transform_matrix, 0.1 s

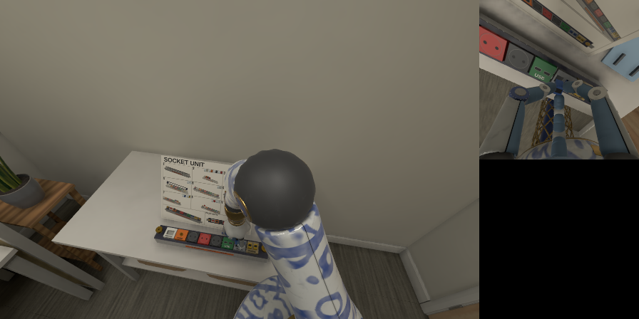R 334 225 102, 0 0 -100, -1 -100 0, 14, tips 0 -14 146, 14 8 146, -13 7 146. Base. Camera 22 165 811, 72 12 -69, 16 -99 0
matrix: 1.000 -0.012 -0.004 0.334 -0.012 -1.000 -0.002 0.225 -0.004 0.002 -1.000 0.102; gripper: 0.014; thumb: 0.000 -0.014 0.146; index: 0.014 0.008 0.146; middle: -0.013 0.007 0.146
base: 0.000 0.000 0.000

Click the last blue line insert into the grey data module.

matrix: 0.999 -0.033 0.006 0.334 -0.033 -0.999 -0.009 0.225 0.006 0.008 -1.000 0.100; gripper: 0.000; thumb: 0.000 -0.009 0.143; index: 0.003 0.004 0.140; middle: -0.004 0.004 0.142
